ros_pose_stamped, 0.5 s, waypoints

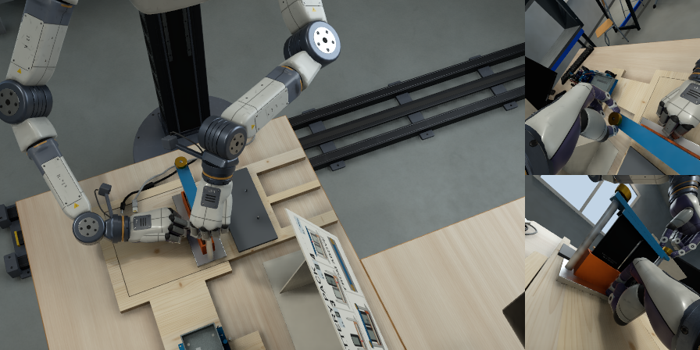R 541 -171 38, 18 63 -75, 19 73 66, 0, tips 21 44 80, 17 48 124, 6 44 74, -10 40 66, -23 39 60. L 627 -141 194, 0 0 -100, -82 57 0, 7, tips 5 -30 124, 24 -60 125, 6 -45 70, -10 -42 62, -22 -41 56. Camera 1143 -249 1340, -45 20 -87, 37 93 2
right_pose: {position: {x: 0.5412, y: -0.1709, z: 0.0381}, orientation: {x: 0.123, y: 0.928, z: 0.349, w: 0.050}}
right_gripper: {position: 0.0000}
right_thumb: {thumb_x: 0.0207, thumb_y: 0.0445, thumb_z: 0.0801}
right_index: {index_x: 0.0172, index_y: 0.0476, index_z: 0.1243}
right_middle: {middle_x: 0.0061, middle_y: 0.0436, middle_z: 0.0745}
right_ring: {ring_x: -0.0098, ring_y: 0.0400, ring_z: 0.0664}
right_little: {little_x: -0.0227, little_y: 0.0388, little_z: 0.0598}
left_pose: {position: {x: 0.6269, y: -0.1405, z: 0.1944}, orientation: {x: 0.464, y: -0.886, z: 0.001, w: 0.002}}
left_gripper: {position: 0.0073}
left_thumb: {thumb_x: 0.0051, thumb_y: -0.0297, thumb_z: 0.1244}
left_index: {index_x: 0.0239, index_y: -0.0596, index_z: 0.1251}
left_middle: {middle_x: 0.0065, middle_y: -0.0445, middle_z: 0.0697}
left_ring: {ring_x: -0.0100, ring_y: -0.0422, ring_z: 0.0618}
left_little: {little_x: -0.0217, little_y: -0.0408, little_z: 0.0556}

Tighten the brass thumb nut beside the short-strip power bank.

right_pose: {position: {x: 0.5401, y: -0.1723, z: 0.0257}, orientation: {x: 0.124, y: 0.931, z: 0.341, w: 0.047}}
right_thumb: {thumb_x: 0.0210, thumb_y: 0.0448, thumb_z: 0.0804}
right_index: {index_x: 0.0201, index_y: 0.0329, index_z: 0.1175}
right_middle: {middle_x: 0.0062, middle_y: 0.0436, middle_z: 0.0749}
right_ring: {ring_x: -0.0098, ring_y: 0.0397, ring_z: 0.0666}
right_little: {little_x: -0.0226, little_y: 0.0388, little_z: 0.0597}
left_pose: {position: {x: 0.6297, y: -0.1408, z: 0.1925}, orientation: {x: 0.463, y: -0.886, z: 0.000, w: 0.003}}
left_gripper: {position: 0.0068}
left_thumb: {thumb_x: -0.0014, thumb_y: -0.0300, thumb_z: 0.1240}
left_index: {index_x: 0.0314, index_y: -0.0605, index_z: 0.1251}
left_middle: {middle_x: 0.0065, middle_y: -0.0445, middle_z: 0.0693}
left_ring: {ring_x: -0.0101, ring_y: -0.0421, ring_z: 0.0611}
left_little: {little_x: -0.0213, little_y: -0.0409, little_z: 0.0551}
